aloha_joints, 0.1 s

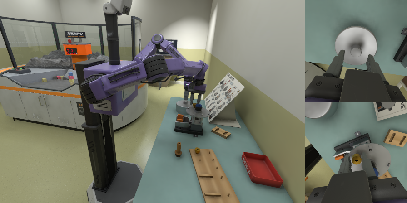R joints 114 -2 68 66 -29 -97 12, 525 67 152, 0 0 -100, 98 -21 0, 29. L joints 150 36 20 112 -31 -68 53, 469 261 116, 0 0 -100, 0 -100 0, 57. Torso joints 725. Base. Camera 466 -782 507, -22 89 -40, 97 24 2
[2.626, 0.620, 0.350, 1.951, -0.540, -1.187, 0.921, 0.61, 1.992, -0.028, 1.186, 1.152, -0.504, -1.690, 0.209, 0.31, 0.725, 0.000, 0.000, 0.000]

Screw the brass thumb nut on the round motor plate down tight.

[2.627, 0.620, 0.350, 1.951, -0.539, -1.189, 0.921, 0.61, 1.912, 0.001, 1.308, 1.160, -0.603, -1.783, -0.301, 0.31, 0.724, 0.000, 0.000, 0.000]
